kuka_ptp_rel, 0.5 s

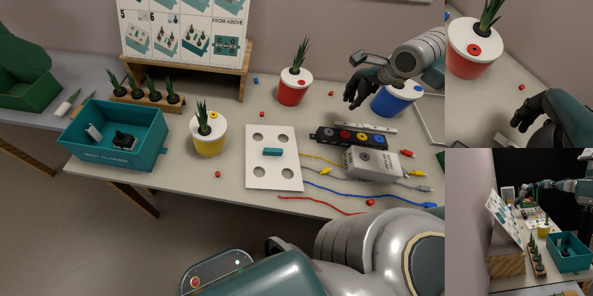R joints 98 107 -97 106 70 -66 35, 377 -558 128, -12 4 -99, 84 -52 -12, 24, tips 15 28 124, 23 67 125, 6 67 126, -10 40 67, -21 39 59. Torso joints 665. Base. Head -22 57. Camera 115 -32 553, 50 -20 -84, -37 -93 0

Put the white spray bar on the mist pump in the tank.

PTP_REL {A1 3.57, A2 2.16, A3 -9.77, A4 -16.63, A5 8.43, A6 10.69, A7 -18.44}
GRIP(24.7)
SET_torso({t1 4.4})
